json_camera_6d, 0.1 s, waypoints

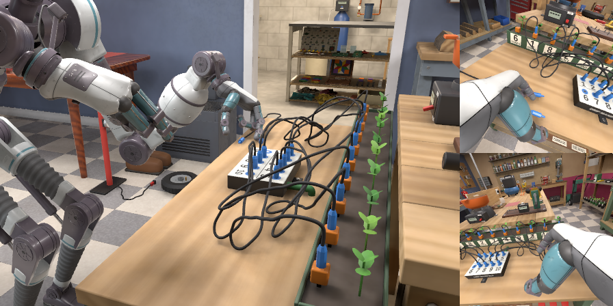R -147 -43 694, 39 52 76, 81 20 -56, 50, tips 21 9 154, 21 106 155, 9 55 93. L 36 -62 1193, -7 94 -34, -96 -15 -22, 49, tips 21 -10 153, 22 -105 155, 9 -54 93. Base. Camera 409, 0 -93 -37
{"right": {"position": [-0.147, -0.043, 0.694], "rotation": [0.444, -0.830, 0.338, 0.806, 0.205, -0.556], "gripper": 0.050, "thumb": [0.021, 0.009, 0.154], "index": [0.021, 0.106, 0.155], "middle": [0.009, 0.055, 0.093]}, "left": {"position": [0.036, -0.062, 1.193], "rotation": [0.260, -0.310, -0.914, -0.963, -0.152, -0.223], "gripper": 0.049, "thumb": [0.021, -0.010, 0.153], "index": [0.022, -0.105, 0.155], "middle": [0.009, -0.054, 0.093]}, "base": [0.000, 0.000, 0.000]}

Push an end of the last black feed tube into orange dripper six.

{"right": {"position": [-0.147, -0.043, 0.694], "rotation": [0.441, -0.830, 0.342, 0.808, 0.202, -0.553], "gripper": 0.051, "thumb": [0.022, 0.009, 0.153], "index": [0.021, 0.106, 0.155], "middle": [0.009, 0.055, 0.092]}, "left": {"position": [0.044, -0.061, 1.189], "rotation": [0.261, -0.311, -0.914, -0.963, -0.152, -0.224], "gripper": 0.050, "thumb": [0.021, -0.010, 0.153], "index": [0.021, -0.106, 0.154], "middle": [0.009, -0.054, 0.093]}, "base": [0.000, 0.000, 0.000]}
